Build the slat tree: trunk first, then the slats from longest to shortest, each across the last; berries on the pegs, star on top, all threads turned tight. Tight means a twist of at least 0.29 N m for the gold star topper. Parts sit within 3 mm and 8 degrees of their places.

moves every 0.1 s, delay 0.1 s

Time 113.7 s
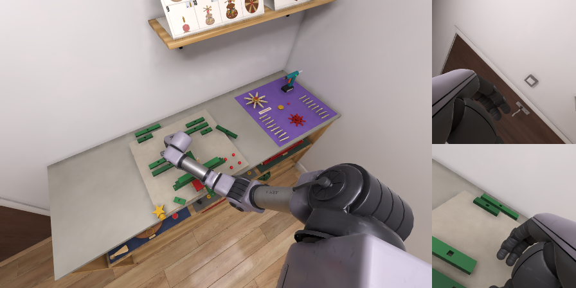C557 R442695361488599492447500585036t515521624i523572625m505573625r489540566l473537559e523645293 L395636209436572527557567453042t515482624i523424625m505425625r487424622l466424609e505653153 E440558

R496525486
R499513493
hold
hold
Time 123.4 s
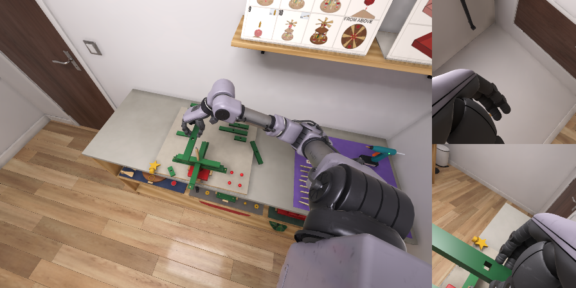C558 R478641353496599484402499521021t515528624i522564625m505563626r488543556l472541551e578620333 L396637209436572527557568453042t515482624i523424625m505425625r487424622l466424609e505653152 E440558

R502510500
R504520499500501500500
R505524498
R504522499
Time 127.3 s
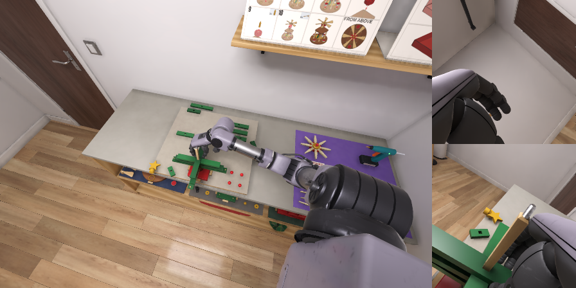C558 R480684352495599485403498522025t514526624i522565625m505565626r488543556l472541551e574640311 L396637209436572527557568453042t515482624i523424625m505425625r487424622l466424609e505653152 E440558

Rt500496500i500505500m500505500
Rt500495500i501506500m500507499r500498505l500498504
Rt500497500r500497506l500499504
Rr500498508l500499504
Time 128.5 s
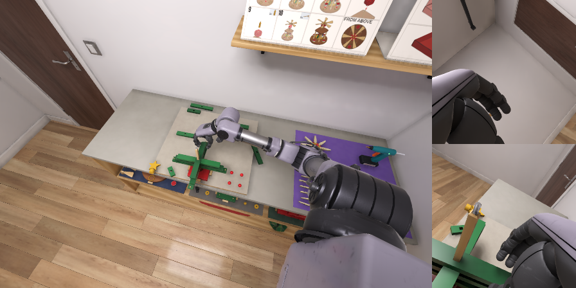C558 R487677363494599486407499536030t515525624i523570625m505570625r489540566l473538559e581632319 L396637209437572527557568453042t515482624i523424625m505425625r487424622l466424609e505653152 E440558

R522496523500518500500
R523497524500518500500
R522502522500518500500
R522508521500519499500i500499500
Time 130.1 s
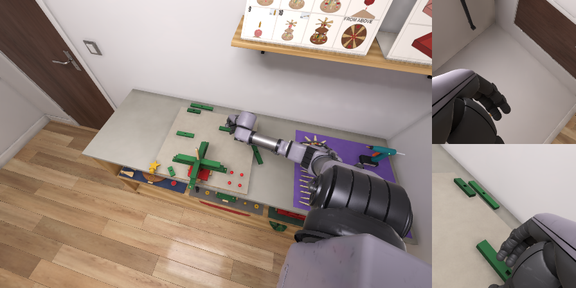C558 R522695400485599498489500599032t515523624i523570625m505571625r489540566l473538559e588630318 L396637209436572527557568453042t515482624i523424625m505425625r487424622l466424609e505653152 E440558

R519516520501519499500
R520516520501519500500
R518513518501516500500
R513511514500512499500
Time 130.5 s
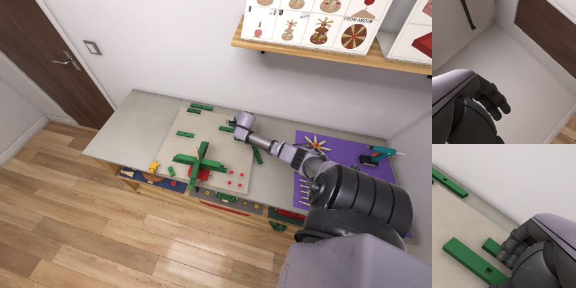C558 R530701409486599502517500599032t515523624i523570625m505571625r489540566l473538559e581634318 L396637209436572527557568453042t515482624i523424625m505425625r487424622l466424609e505653152 E440558

R507506508500508499500
R503503503
hold
R500500500
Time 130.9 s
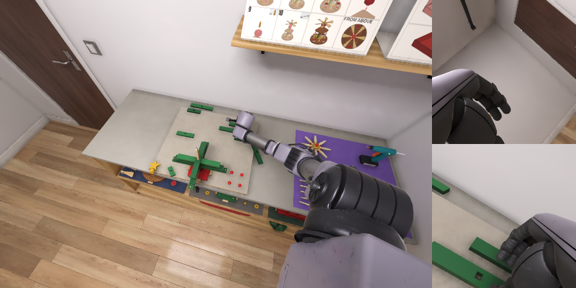C558 R533704412487599503526500596032t515523624i523570625m505571625r489540566l473538559e576635318 L396637209436572527557568453042t515482624i523424625m505425625r487424622l466424609e505653152 E440558

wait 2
R500505501
R501511501
R500517500
R500520501
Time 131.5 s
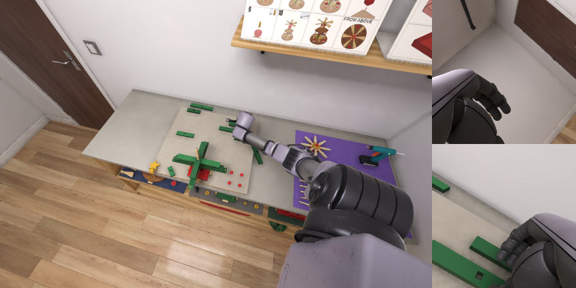C558 R533706412487599503526500597032t515523624i523570625m505571625r489540566l473538559e574636318 L396637209436572527557568453042t515482624i523424625m505425625r487424622l466424609e505653152 E440558

R500519501
R500516500
R500510499
R500506500
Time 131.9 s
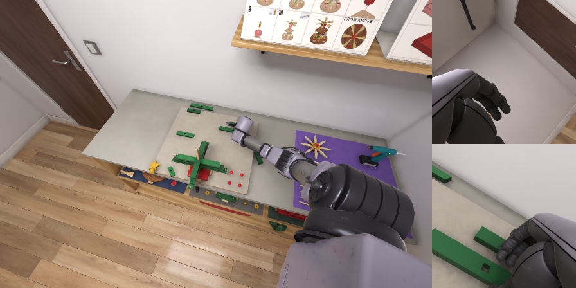C558 R533713412487599503526500597032t515523624i523570625m505571625r489540566l473538559e568638317 L396637209436572527557568453042t515482624i523424625m505425625r487424622l466424609e505653152 E440558

Rm500501501
hold
Rt500504500i500497500m500500501
Rt500505500i500496500m500497501
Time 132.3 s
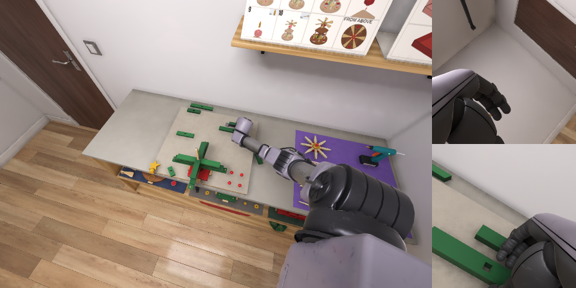C558 R533714413487599504526499597031t515523624i523570625m505568624r489540566l473538559e566638317 L396637209436572527557568453042t515482624i523424625m505425625r487424622l466424609e505653152 E440558

Rt500505500i500495500
R500503498t500505500i500495500m500496501
Rt500500499i500495500m500501500
Rt500507498i500498499m500498499
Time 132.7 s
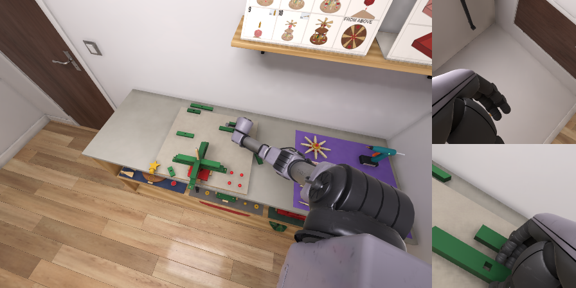C558 R533714413487599505526499597023t515527625i522565626m505565625r489540566l473538559e566638317 L396637209436572527557568453042t515482624i523424625m505425625r487424622l466424609e505653152 E440558

Rt502520494i499493497m500493497r500500498l500500498
Rt503530489i499488495m500488495r500500497
R500501498t503531488i499486495m500487495r500500497l500500497
R500498498t503529489r500500497
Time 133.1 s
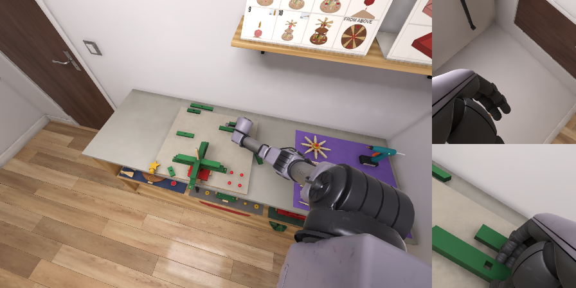C558 R533714413487599504526499596020t515529624i522565625m505565624r489540563l473538557e566638317 L396637209436572527557568453042t515482624i523424625m505425625r487424622l466424609e505653152 E440558

R501491499i499485495m500486495r500500497l500500498
R501481500r500500497l500500498
R500478501m500486494r500501497l500500498
R500484500
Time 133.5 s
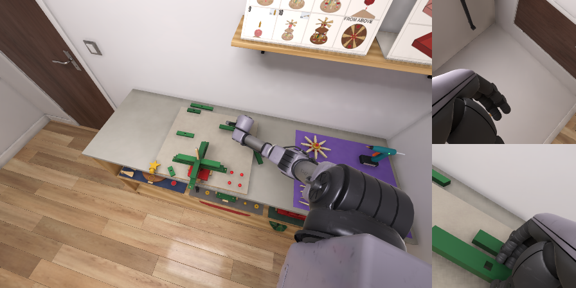C558 R533709412487599504526500596020t514529624i522564625m505565625r489540560l473538554e570637317 L396636209436572527557568453042t515482624i523424625m505425625r487424622l466424609e505653152 E440558

R499490500r500501498l500501498
hold
R500498500t505529488r500501498l500501498
hold
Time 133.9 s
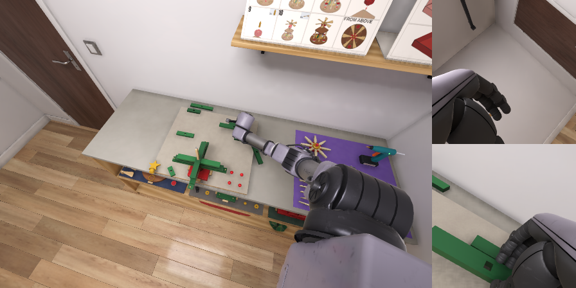C558 R533706412487599504526500596020t514529624i522564625m505565625r488541557l473539552e574636318 L396637209436572527557568453042t515482624i523424625m505425625r487424622l466424609e505653152 E440558

hold
R495493493t503529489r500501499l500501499
R488485485
R482477476
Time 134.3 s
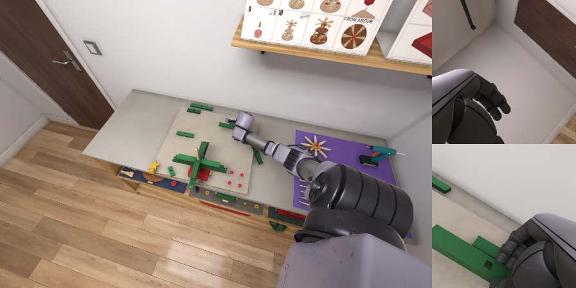C558 R531703410487599504526500596020t515530624i522565625m505565625r488543556l472540551e575635318 L396637209436572527557568453042t515482624i523424625m505425625r487424622l466424609e505653152 E440558

R477472470
R475468466500499500500
R474467465
R474468466
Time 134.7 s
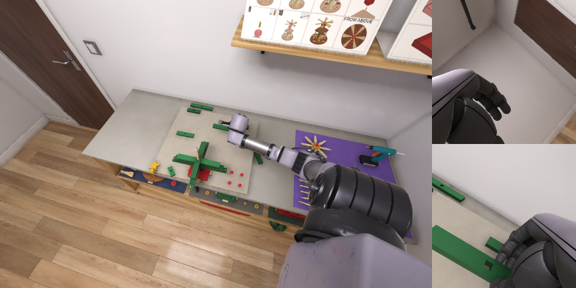C558 R522691397487599504526499597020t515530624i522565625m505565625r488543555l472540550e582635315 L396637209436572527557567453042t515482624i523424625m505425625r487424622l466424609e505653152 E440558

R473467465
R474468466500500500500
R474467466
R474468466500499500500
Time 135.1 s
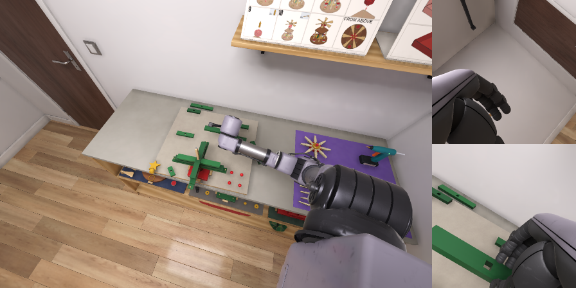C558 R511677383487599505526498597020t515530624i522565625m505565625r488543555l472540550e580639311 L396637209436572527557567453042t515482624i523424625m505425625r487424622l466424609e505653152 E440558

R474468466
R474468466
R473468466
R473467466
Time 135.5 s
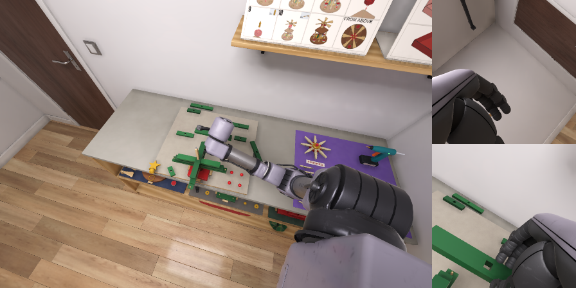C558 R501663369487599505525498597020t515530624i522565625m505565625r488543555l472540550e568646303 L396637209436572527557567453042t515482624i523424625m505425625r487424622l466424609e505653153 E440558

R474469466500499500500
R473475465
R473482465
R477494471
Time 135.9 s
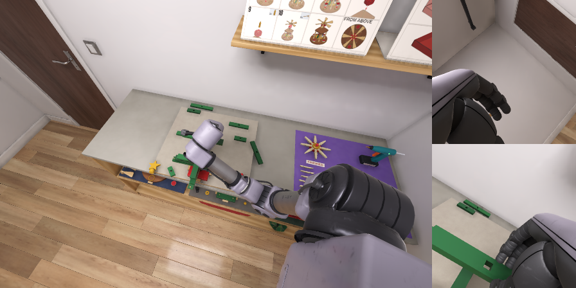C558 R490651354486599506524498597020t515530624i522565625m505565625r488543555l472540550e546652289 L396637209436572527557568453042t515482624i523424625m505425625r487424622l466424609e505653153 E440558

R484502478
R492505488
hold
hold
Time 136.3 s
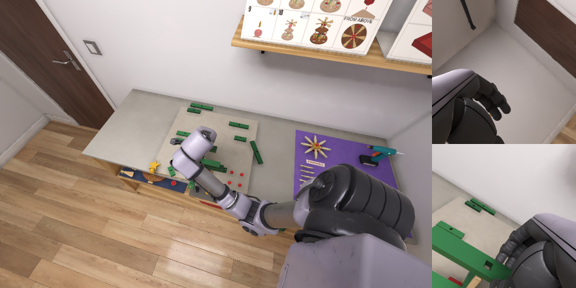C558 R484652346487599505524498597020t515530624i522565625m505565625r488543555l472540550e534652276 L396636209436572527557567453042t515482624i523424625m505425625r487424622l466424609e505653153 E440558

hold
R500503500
R500505500500499499500
R500509500
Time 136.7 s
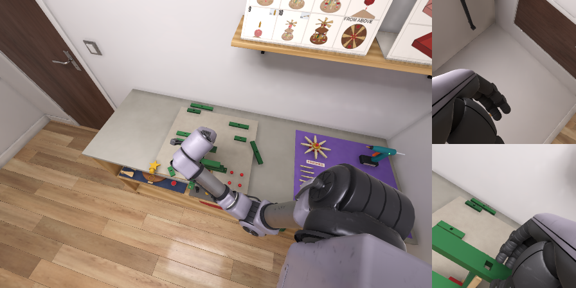C558 R484652346487599505524498597020t515530624i522565625m505565625r488543555l472540550e534652275 L396637209436572527557568453042t515482624i523424625m505425625r487424622l466424609e505653152 E440558

R500511500
R500513500
R500512500
R500509500
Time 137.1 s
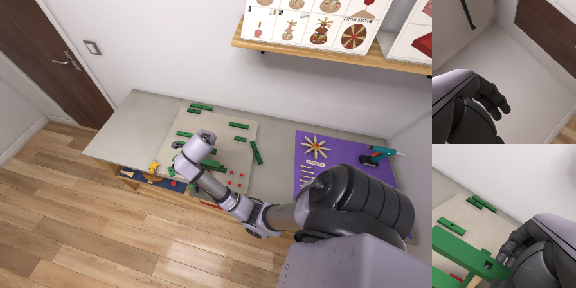C558 R484657346488599505523498597020t515530624i522565625m505565625r488543555l472540550e536653274 L396637209436572527557567453042t515482624i523424625m505425625r487424622l466424609e505653152 E440558

R500507500
hold
R500501500
hold
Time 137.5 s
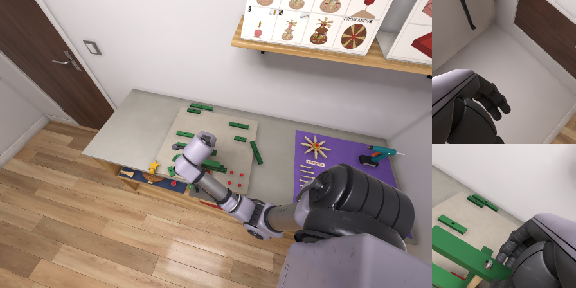C558 R484660346488599505523498597020t515530624i522565625m505565625r488543555l472540550e538653273 L396637209436572527557568453042t515482624i523424625m505425625r487424622l466424609e505653152 E440558

hold
R500507500
R500516500
R500530500
R500540500
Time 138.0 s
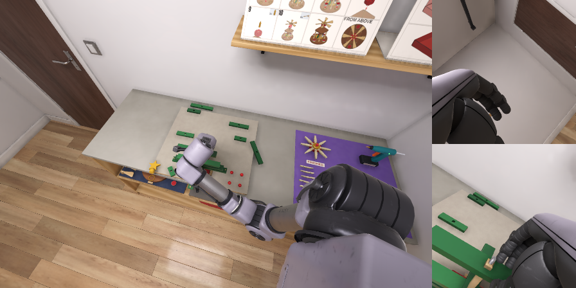C558 R484664346487599505523498597020t515530624i522565625m505565625r488543555l472540550e539653272 L396637209436572527557567453042t515482624i523424625m505425625r487424622l466424609e505653152 E440558

R500541500
R500535500
R500522500
R500512500
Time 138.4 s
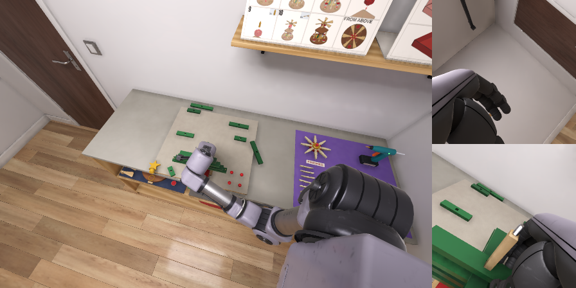C558 R484680346488599505523498597020t515530624i522565625m505565625r488543555l472540550e545654270 L396637209436572527557567453042t515482624i523424625m505425625r487424622l466424609e505653152 E440558

R500504500
Rt505528489
hold
hold
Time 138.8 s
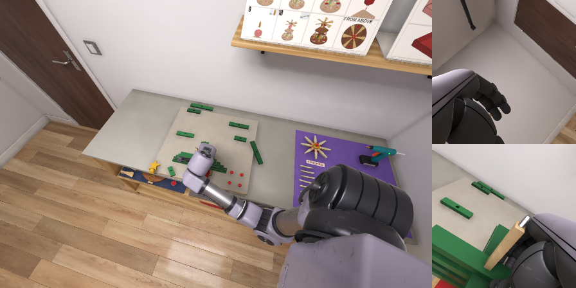C558 R484681346488599505523498597020t516529624i522565625m505565625r488543555l472540550e546654269 L396637209436572527557568453042t515482624i523424625m505425625r487424622l466424609e505653152 E440558

Rt501515496i499492498m500493497
Rt499500500i500499500m500500501
Rt499500500i500501500m500501500
Rt500500499m500501500
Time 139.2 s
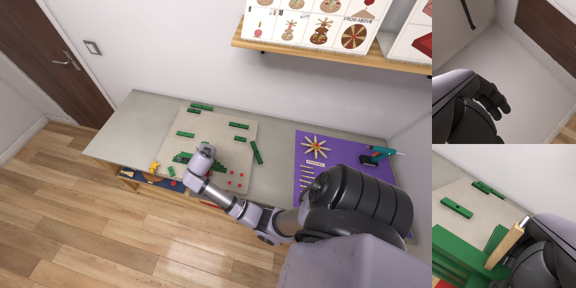C558 R484681346487599505523498597023t515527624i522565625m505565625r488543555l472540550e546654269 L396637209436572527557568453042t515482624i523424625m505425625r487424622l466424609e505653152 E440558

Ri500501500
Rt500499500i500501500m500501500
Rt500496500i500505500m500505500r500500501
Rt500493500i501506500m500507500r500498505l500499504
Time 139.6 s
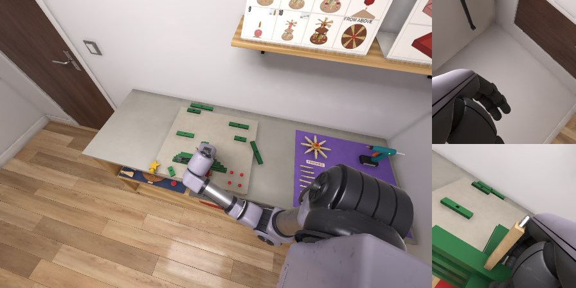C558 R484681346488599505523498597026t515526624i522567625m505567625r488543555l472540550e546654269 L396637209436572527557567453042t515482624i523424625m505425625r487424622l466424609e505653152 E440558

Rt500495500i500504500m500504500r500499505l500499505
Rt500498500i500501500r500499505l500499505
R501498500r500499505l500499504
R503493499r500499505l500499504
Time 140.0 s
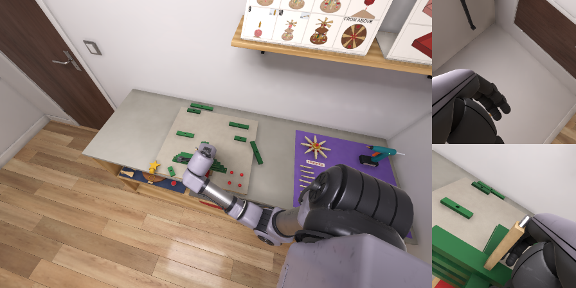C558 R484681346487599505523498597036t515521624i523572625m505572625r488541561l473539556e546654269 L396637209436572527557567453042t515482624i523424625m505425625r487424622l466424609e505653152 E440558

R510487500
R519482503500499499500
R528481512499497499500
R532482523498496499500
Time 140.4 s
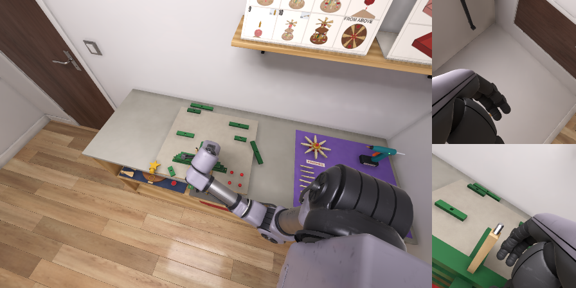C558 R490676347488599505523498597036t515521624i523572625m505572625r489541566l473538559e549655271 L396637209436572527557567453042t515482624i523424625m505425625r487424622l466424609e505653152 E440558

R535483533497495498500
R535484537497495497500
R536484537497494497500
R535485536498494498500
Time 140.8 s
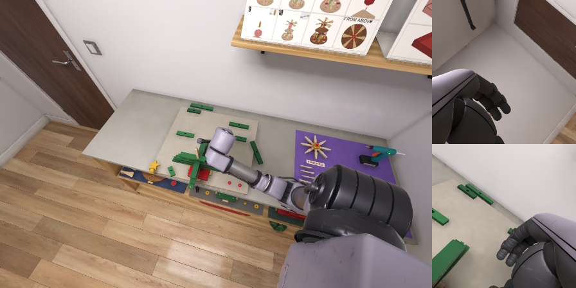C558 R504669360491600500515501599036t515521624i523572625m505572625r489541566l473538559e569650292 L396637209437572527557568453042t515482624i523424625m505425625r487424622l466424609e505653152 E440558

R531486533498495498500
R525488527498496498500
R516492516498497499500
R507496507
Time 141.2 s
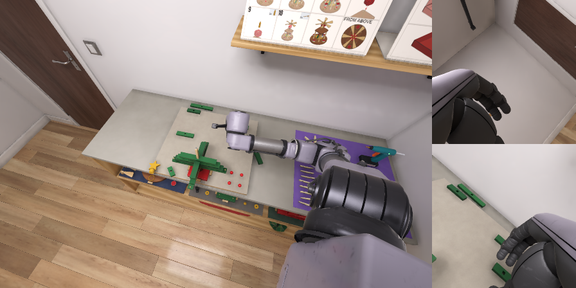C558 R516664373494600497508504600036t515521624i523572625m505572625r489541566l473538559e594626319 L395637209437572527557568453042t515482624i523424625m505425625r487424622l466424609e505653152 E440558

hold
hold
hold
B502500500
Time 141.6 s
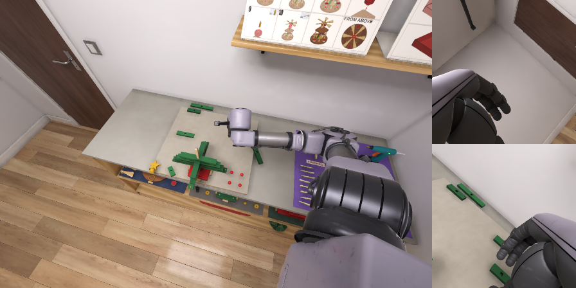C558 R517663374493600496508504600036t515521624i523572625m505572625r489541566l473538559e598617324 L396637209436572527557568453042t515482624i523424625m505425625r487424622l466424609e505653152 E440558

B508500500
B517500500
B527500499
R499499501 B536500499
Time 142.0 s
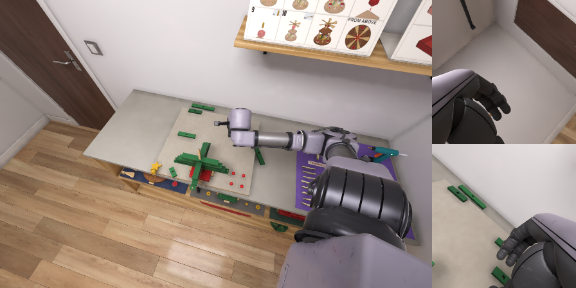C558 R515665370494600496508504600036t515521624i523572625m505572625r489541566l473538559e596618320 L392638206437572527557567453042t515482624i523424625m505425625r487424622l466424609e502655148 E440558

B545500499
B553500500
B558500499
B563500499
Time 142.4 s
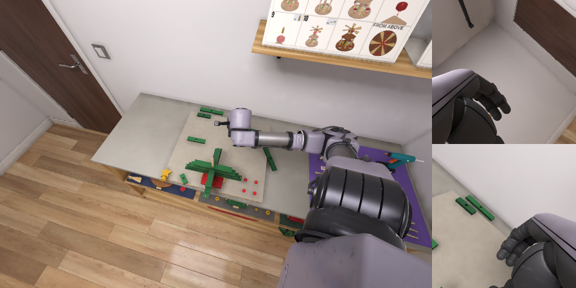C558 R513665373494600496507504600036t515521624i523572625m505572625r489541566l473538559e596618323 L392639207436572527557568454042t515482624i523424625m505425625r487424622l466424609e504655150 E440558

B566500499
B569500499
B572500499
B572500499
